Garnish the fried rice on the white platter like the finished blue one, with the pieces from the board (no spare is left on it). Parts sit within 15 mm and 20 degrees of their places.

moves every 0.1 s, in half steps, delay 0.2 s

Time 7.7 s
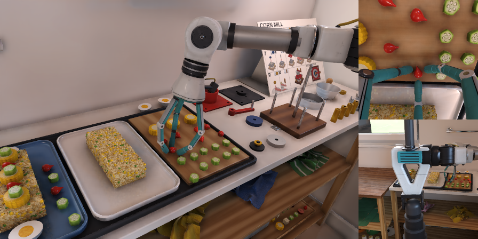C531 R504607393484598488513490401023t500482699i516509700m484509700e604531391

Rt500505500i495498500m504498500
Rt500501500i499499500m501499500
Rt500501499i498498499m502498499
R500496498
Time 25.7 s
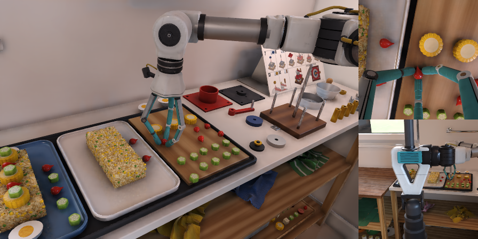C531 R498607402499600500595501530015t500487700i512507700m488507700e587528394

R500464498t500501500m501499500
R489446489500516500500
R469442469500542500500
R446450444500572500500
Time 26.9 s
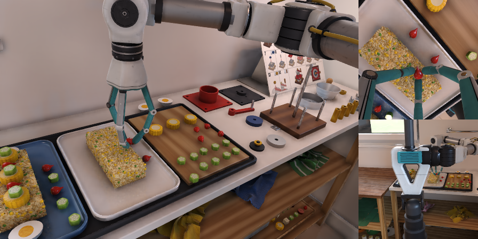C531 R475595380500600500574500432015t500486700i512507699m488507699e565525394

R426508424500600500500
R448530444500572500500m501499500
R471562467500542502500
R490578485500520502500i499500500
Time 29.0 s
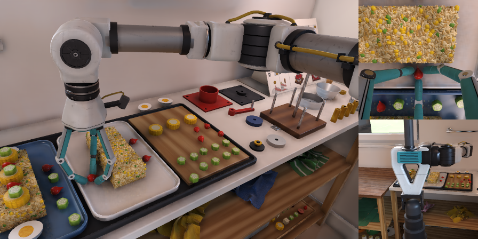C531 R460608364500600500509500400020t500484699i515509699m487509699e545533389

R502434500m497502501
R520410516500502500500t500499500i499499500m499500501
R546406539500504500500
R579414571500506498500
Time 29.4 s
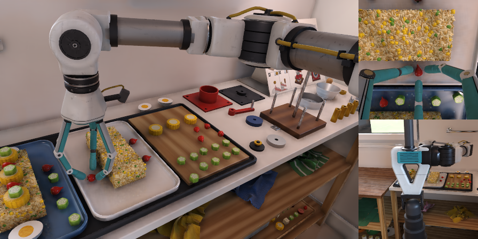C531 R460601365500600500509500400025t500482700i517510700m484510699e546530389

R607428596500506498500
R623446610500506498500
R631462616500508500500
R634478619500508500500
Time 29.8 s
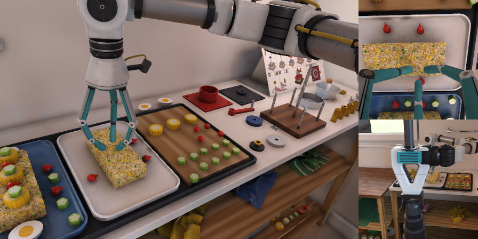C531 R472590376500600500506500400024t500482700i516509699m484510700e556525393

R634488619500508500500e638490503
R634502621500508498500e635492494
R632512620
R632528619500508498500
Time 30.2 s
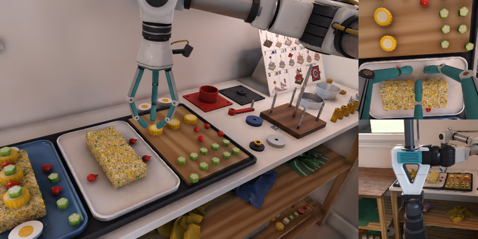C531 R493587395500600500502500400024t500482700i516509699m484510700e579523395

R627544612
R607556592502506500500
R579560569502506500500
R546544539
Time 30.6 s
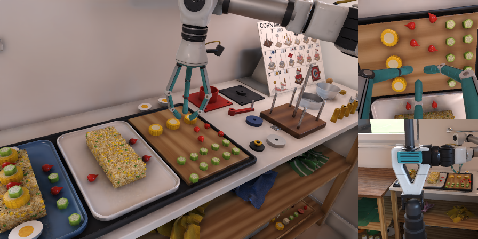C531 R514592414500600499498499400024t500482700i516509699m484510700e598523393

hold
R506508505
hold
hold
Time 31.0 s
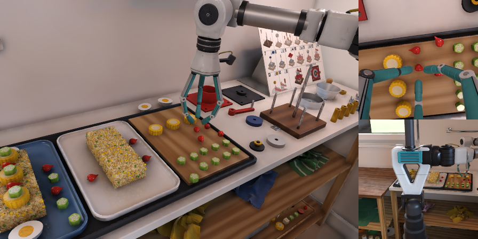C531 R522599421500600500496500400024t500482700i516509699m484510700e605525391

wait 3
R498496496
hold
hold
R498520498500498500500t500498500i502501501m498501500
R500540498
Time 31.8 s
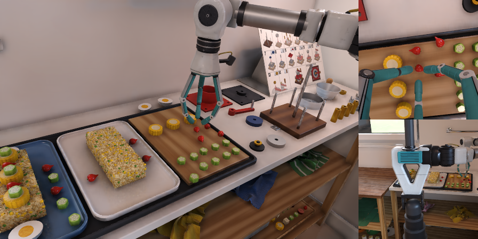C531 R521599421500600500496500400024t500482700i516509699m484510700e605525391

R500550498i502501500
R500540498
R500524496
hold
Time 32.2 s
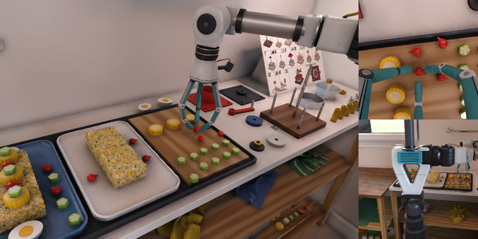C531 R521605421500600500496500400028t500480700i517510700m483511700e605527391

hold
hold
Rt500504500i498499500m503498500
Rt500506500i496498500m505497500
Rt500506500
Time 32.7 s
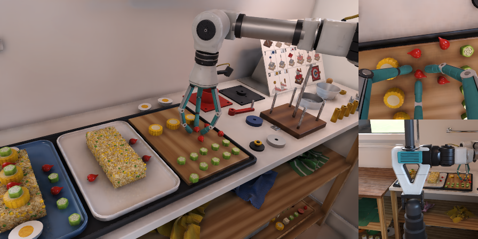C531 R521607421500600500496500400028t500480700i518511699m482511700e605528391

Rt500506500i496497500m505497500
Rt500506500i496497500m505497500
Rt500506500
Rt500502499i498499499m502498499
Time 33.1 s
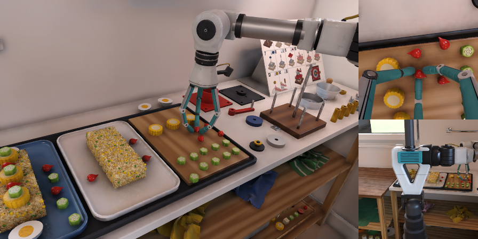C531 R521607421500600500496500400016t500487700i513508699m488507700e605528391

hold
R500494498
R500474498m502499499
R494454495500496500500
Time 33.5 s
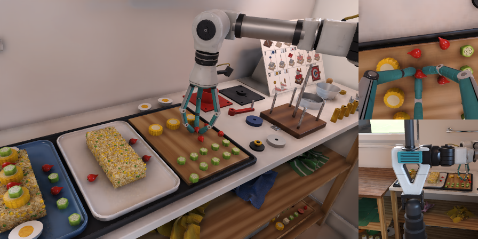C531 R521607421500600500496500400014t500488700i513508699m488507700e605528391

R470446481500474500500
R441452464500448500500e454486513
R409462448500422500500e428488519
R390468438500404500500
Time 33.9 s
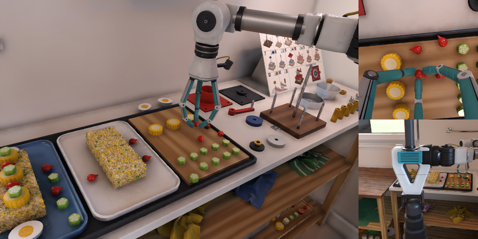C531 R518601419500600500507500400014t500488700i513508699m488507700e603526392

R379472431500394500500
R375476428502390500500
R375480427502390500500
R373482426502390500500
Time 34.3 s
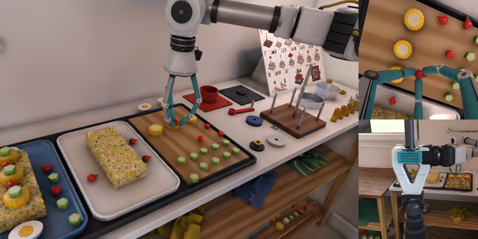C531 R503597411500600500551500414014t500488700i513508699m488507700e592525394

R373484426500390502500
R373488426500390502500
R373494426500390502500
R373496426500390500500
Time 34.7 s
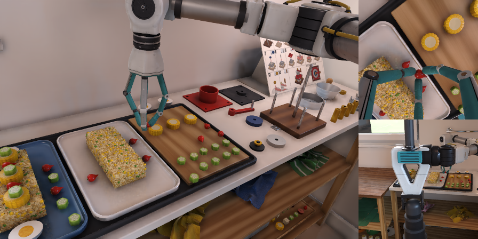C531 R482594400500600500591500458014t500488700i513508699m488507700e573525395

R373500426500390500500
R375504427502392500500
R390506436502404502500
R411512446502422502500
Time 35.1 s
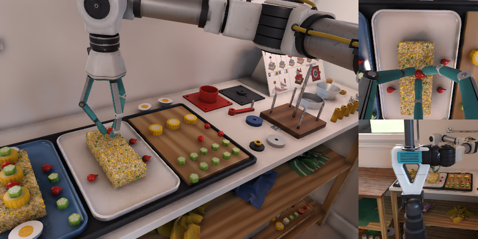C531 R462594389500600500599500517014t500488700i513508699m488507700e553525392

R445540466500448502500
R472570481
R491578493
R498564498t500501500
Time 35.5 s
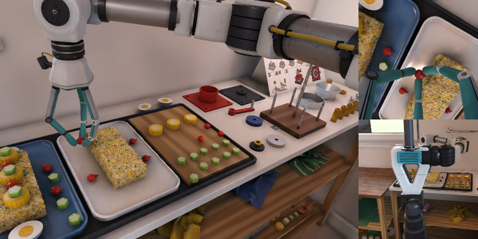C531 R449598381500600500583500555014t500488700i513508699m488507700e538525387

R500536498
hold
hold
hold
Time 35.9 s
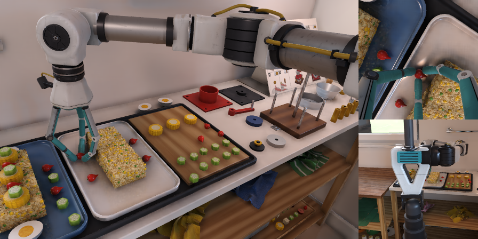C531 R448608381500600500582500557014t500488700i513508699m488507700e537531386

hold
Ri499500500
Rt500501500m501500500
Rt500499500i501500500m499500500
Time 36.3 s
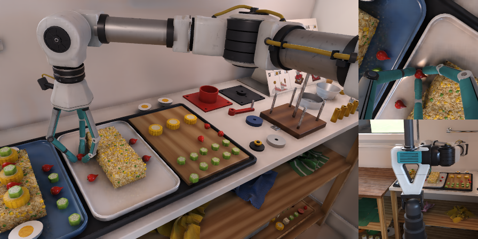C531 R448608381500600500582500557014t500488700i513508699m488507700e537531386

Rt500498500i501501500m499501500
Rt500497500i502501500m498501500
Rt500497500i502502500m497502500
Rt500497500i503501500m497502500
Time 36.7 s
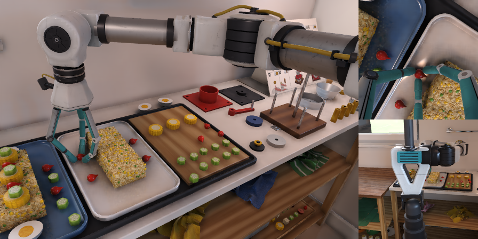C531 R448608381500600500582500557017t500487700i514508699m488507700e537531386

Ri501500500
Ri499499500
hold
R500492496
R500464496t500498500
R506434497500498500500
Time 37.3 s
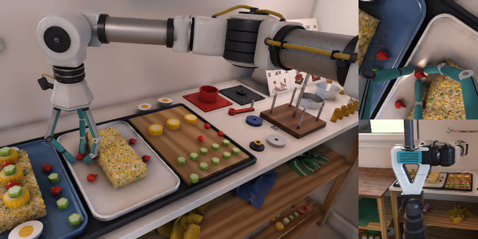C531 R448608381500600500582500557022t500483700i516509700m484509700e537531386

R534418500500490500500t500499500
R572422502500482500500
R616434506500472500500
R646446507500466500500e636474543
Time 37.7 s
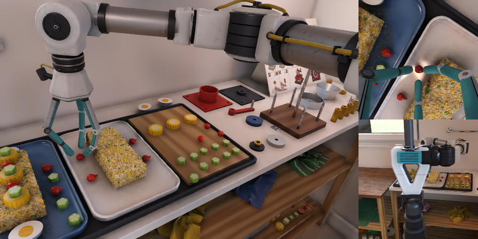C531 R449601381499600500581501558023t500482700i515509699m484509700e538528387

R664460505500462498500e655478538
R672470506500462498500
R675484504498460498500
R676490507498460498500
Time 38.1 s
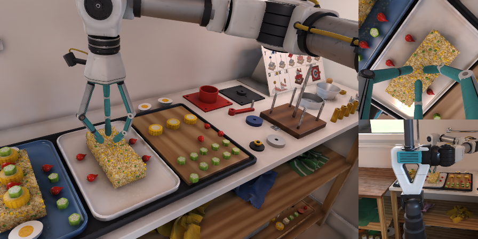C531 R469592382499600501570501571023t500482700i515509699m484509700e558523393

R676500507498460498500
R675508504498460498500
R673522504498460498500
R666532505500462498500
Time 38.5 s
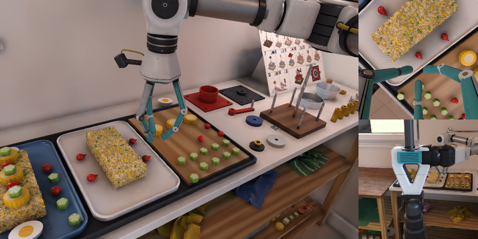C531 R497590384499600500553500585023t500482700i515509699m484509700e585522395

R642540505500466498500
R612542502500472498500
R568530499
R534518498
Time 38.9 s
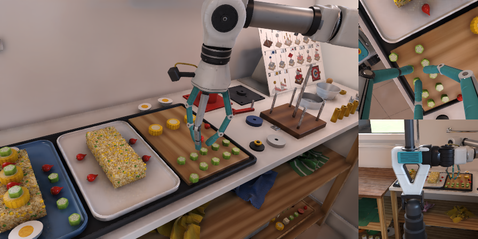C531 R526595385499600500533500595023t500482700i515509699m484509700e617523387

hold
hold
hold
R500496498
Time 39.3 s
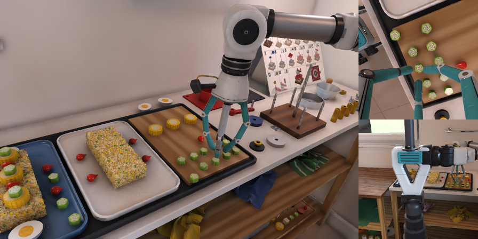C531 R532599385500600500527500596023t500482700i515509699m484509700e621523385

R500510498500496500500t500497500i503502500m498501500
R498532500500490500500
R498548500500486500500m498501500e502508498
R498548500e502508498
R500532498e502502498
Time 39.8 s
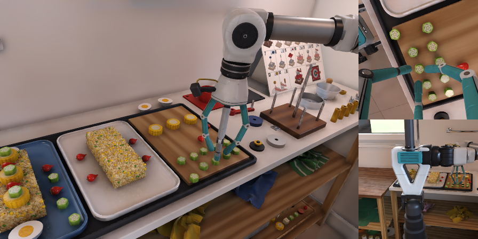C531 R532602385500600500525500597028t500479700i518510700m483510700e621524385

R500518496
hold
hold
hold
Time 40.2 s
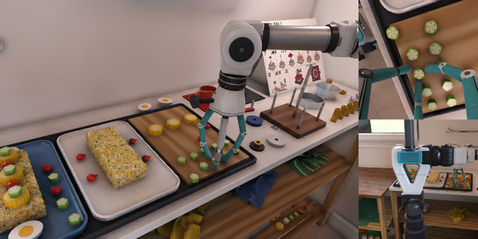C531 R532607385500600500521500598029t500479700i518511700m482511700e620525385

Rt500504500i498499500m503498500
Rt500506500i496497500m504497500
Rt500506500
Rt500505500i496497500m504497500
Rt500502500i499500500m501499500
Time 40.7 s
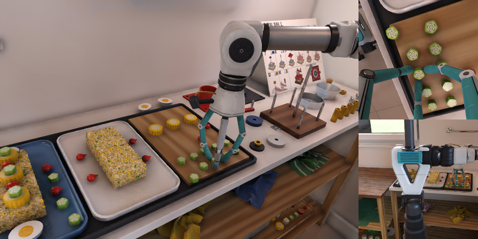C531 R532607385500600500521500598022t500483700i516509700m485509700e620525385

Rt500504499i496498499m504498499
R500494498
R500474498t500504499i496497499m505498499
R494454495i496497499
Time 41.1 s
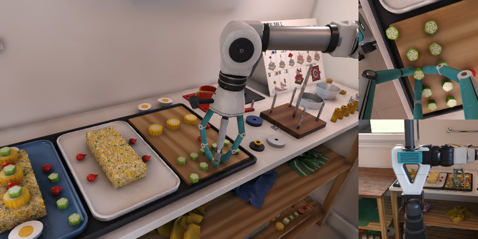C531 R532607385500600500521500598017t500486700i514508700m487507700e620525385

R465446488500498500500
R430456479500494500500
R391474470500490500500
R365490464500488498500
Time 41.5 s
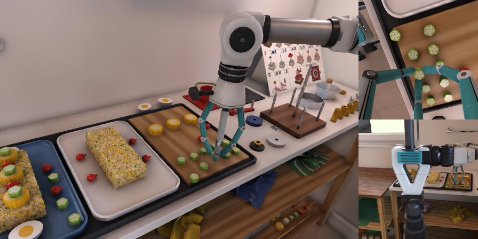C531 R528601384500600500520500598016t500487700i514507700m488508700e616524387

R353506460500486500500
R354520458500486500500e348520528
R373530463502488500500e372520517
R399534469502492500500e398514509
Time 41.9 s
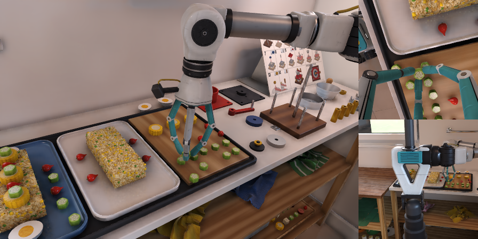C531 R509600380500600499514501599016t500487700i514507700m488508700e600526392

R438536479502494502500e439518502
R467532490
R488522495500498502500
R498512498i495499498m503497498
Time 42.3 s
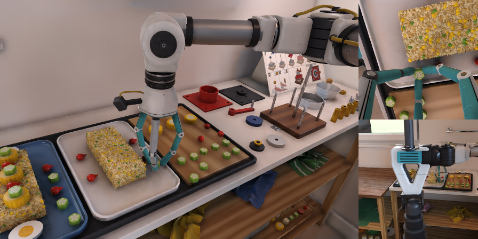C531 R493607376500600500509500600016t500487700i514507700m488508700e580529395

hold
hold
hold
Rt500502499i498498499m503499499
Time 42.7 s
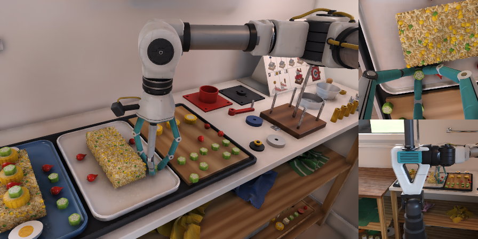C531 R493608376500600500509500600016t500487700i513508699m487507699e579530395

Rt500501500i499499500m501500500
Rt500499500i501500500m499500500
Rt500498500i501501500m499500500
Rt500497500i502501500m498501500
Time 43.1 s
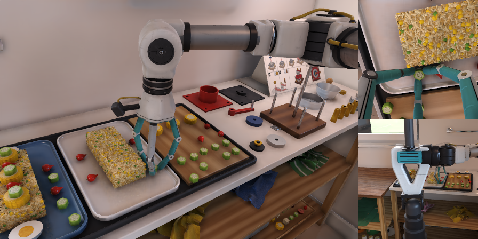C531 R493608376500600500509500600017t500487700i513508699m487507699e579530395

Rt500497500i502502500m498501500
Rt500497500i503502500m497502500
Ri502501500
R500494496
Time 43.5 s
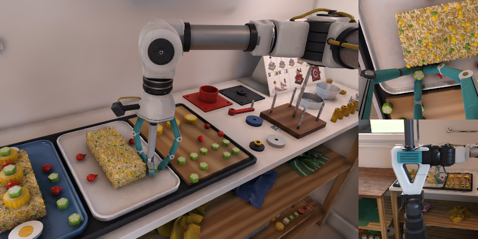C531 R493608376500600500509500600022t500484700i515510699m485508699e579530395

R500474496
R504452500t500499500
R530442519i499499500m501500500
R564448541
